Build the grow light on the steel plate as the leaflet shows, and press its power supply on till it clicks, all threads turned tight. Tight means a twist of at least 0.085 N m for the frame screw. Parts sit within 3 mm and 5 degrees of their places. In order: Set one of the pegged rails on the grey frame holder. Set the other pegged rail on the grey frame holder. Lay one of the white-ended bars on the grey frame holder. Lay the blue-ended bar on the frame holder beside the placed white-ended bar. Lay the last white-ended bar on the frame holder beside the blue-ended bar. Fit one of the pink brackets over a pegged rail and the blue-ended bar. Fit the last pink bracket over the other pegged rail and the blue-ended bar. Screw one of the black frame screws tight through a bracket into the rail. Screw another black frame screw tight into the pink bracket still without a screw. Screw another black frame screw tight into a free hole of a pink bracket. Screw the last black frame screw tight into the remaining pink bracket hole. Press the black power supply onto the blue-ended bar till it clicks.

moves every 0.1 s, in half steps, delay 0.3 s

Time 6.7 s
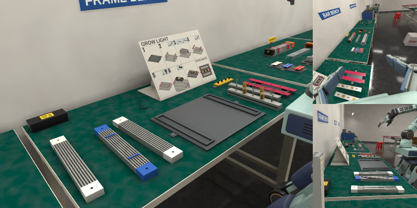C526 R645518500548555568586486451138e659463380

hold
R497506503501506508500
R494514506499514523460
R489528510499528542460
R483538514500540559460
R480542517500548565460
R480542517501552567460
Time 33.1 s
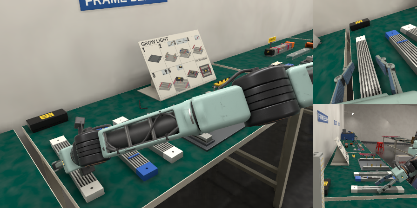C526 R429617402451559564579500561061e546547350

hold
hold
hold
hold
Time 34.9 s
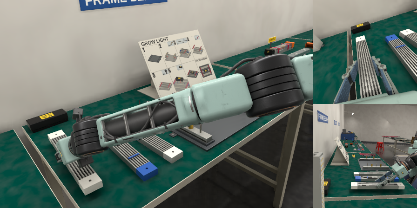C526 R430604403451559564579500561049e547535346

R595484541502534499500
R603498544502536499500
R602498543502536499500
R604498542499536498500e510490480
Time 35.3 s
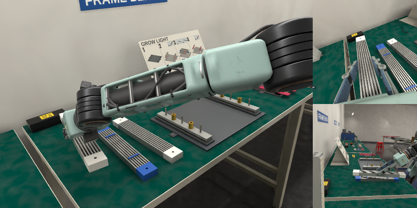C526 R446594410464559572590500544049e552525338

R602500543499536498500
R602500543502536499500
R602498543502536499500
R600498541502536499500e503496497
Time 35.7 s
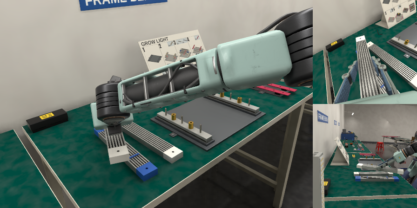C526 R468594420484560579598500520049e555522333

R601498541499536498500e500498500
R601498541499536498500
R600498541502536499500
R600500541502534499500
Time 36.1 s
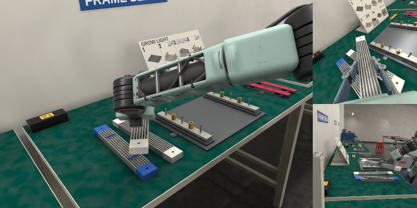C526 R490594430506560580600500493049e556520332

R601498541500534500500e494494514
R601496541500536500500e492494520
R600498541499536498500e489496525
R599498539499536498500e486496530
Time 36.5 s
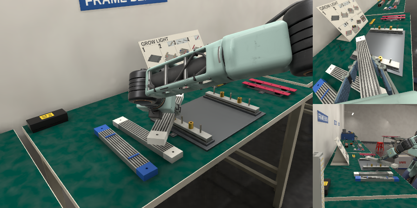C526 R509594438524560577595500470049e555518334

R599498539500534500500e487496532
R599498539502534499500e486496536
R599500539502534499500e484500541
R589510534499530498500e482506542
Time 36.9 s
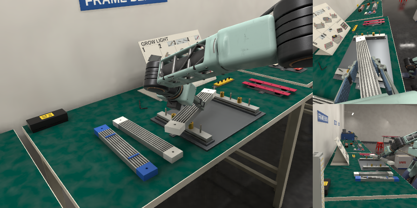C526 R534594449545560566582500443049e553517340

R574520528500526500500e483512539
R548526518500518500500
R520524508
R504514501
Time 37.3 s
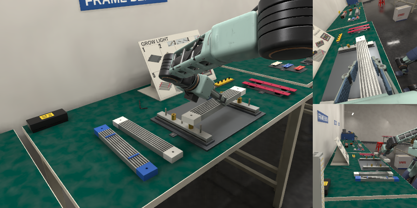C526 R552595456558560554568500427049e549517349

R502504499502500499500
R500498500
hold
R500496500
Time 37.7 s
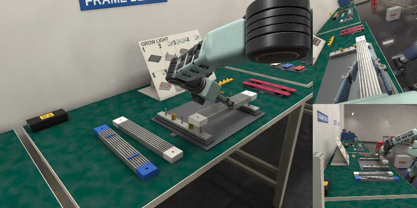C526 R556600458561560551564500423049e548520351

R508490504
R513484506502498499500
R510492505
R503506501
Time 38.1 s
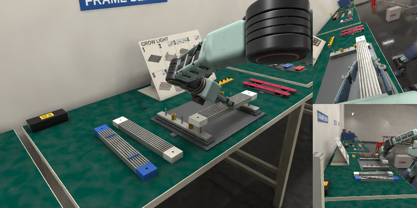C526 R557599458561560552564500423049e548519351

hold
R500502500
hold
hold
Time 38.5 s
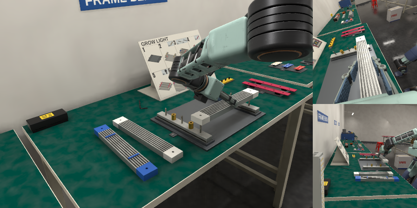C526 R558599459561559552565501424049e548519351

R500506500500498500500
R502514499
R501516497
R500514500
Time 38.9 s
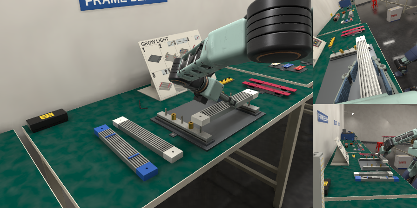C526 R558600459561560553565501424049e548519351

R500508500
hold
hold
R500512500
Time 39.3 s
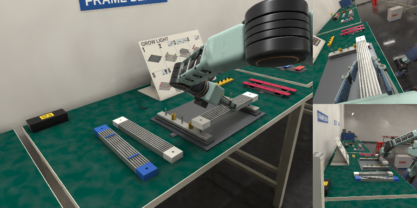C526 R558603459561559553565501424049e547521351

R500526500e496522499
R500532500e494526502
R500528500e495522504
R500516500
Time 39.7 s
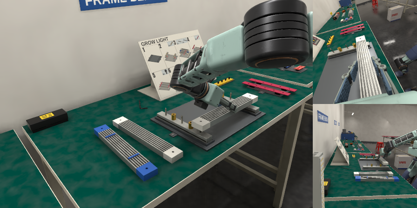C526 R558606459560560553565501424049e547523351

hold
hold
R500504500501500502521
hold
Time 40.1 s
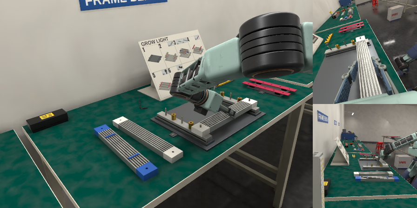C526 R558610459561559553566500424049e546526352

hold
hold
hold
hold
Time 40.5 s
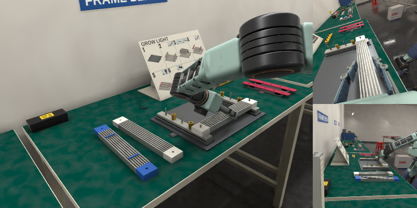C526 R558610459560560553566501424071e546526352

R500488500
R500470500
R492450494500496500516
R474434485500486500500
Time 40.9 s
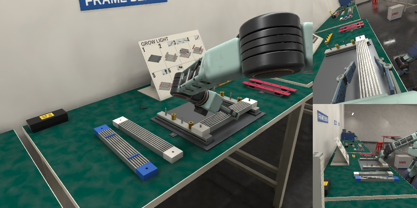C526 R558609459560560553566501424070e546525351

R451440472500474500500e528460445
R428464458500462500500e534476430
R414486448499454498500e537484427
R409496447499452498500e539488431
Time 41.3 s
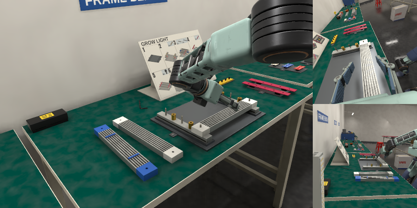C526 R553597456554560559573501432086e551516345

R409500447500452500500e537490440
R409502447500452500500e537490446
R407502446498450501500e535490453
R407502446498450501500
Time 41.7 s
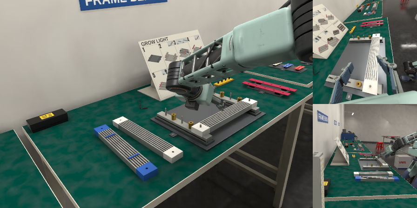C526 R533595444530560574592501461086e559513330

R409500447500452500500
R409500447500452500500
R407500446498450501500
R407500446499450503500
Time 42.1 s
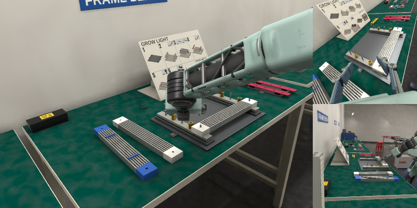C526 R511595430498560580600500502086e566511321

R409502445499452503500
R408504444498452501500
R414512448498454501500
R427528456500460500500
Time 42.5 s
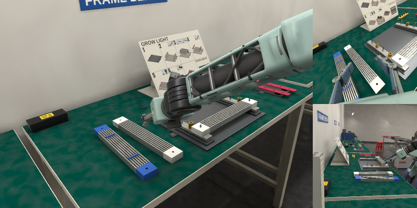C526 R491595417469561573592500538086e570507319

R450536470500472500500
R474534483498484501500
R490522495
R498512501
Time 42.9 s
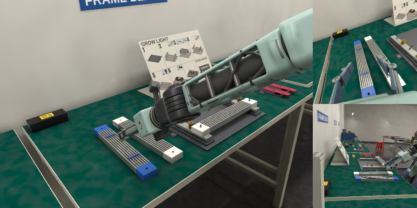C526 R478600409453561564580499560086e568509320

hold
hold
hold
hold
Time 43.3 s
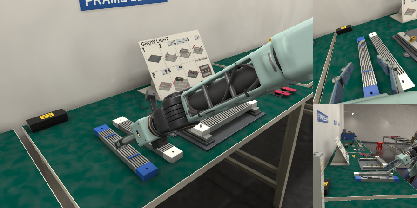C526 R476603408451561562579500562086e567511320

R490506509
R481516521502500499500
R471526533
R464530539
R468532538
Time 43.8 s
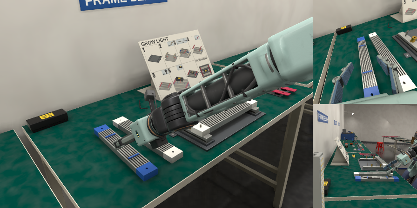C526 R473606411451561563579500562086e565512322

R476532529
R481530521
R487528517
R491522511
